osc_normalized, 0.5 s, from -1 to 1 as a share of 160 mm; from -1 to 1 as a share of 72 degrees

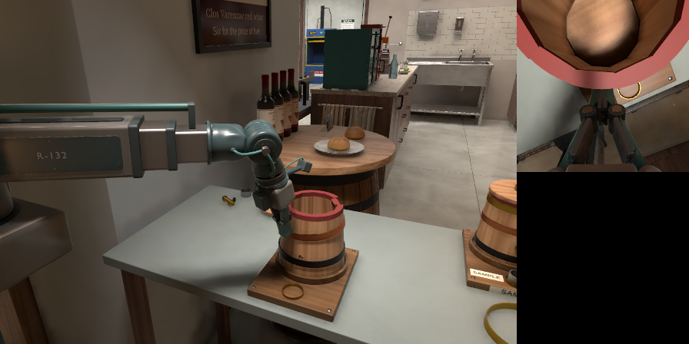R 428 -457 148, 26 -11 -96, -42 -91 0, 0. Base. Camera -225 -718 557, 84 42 -36, 44 -90 -2

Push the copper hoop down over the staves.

[-0.081, -0.268, 0.150, 0.000, 0.006, 0.392, 1.00, 0.000, 0.000, 0.000]
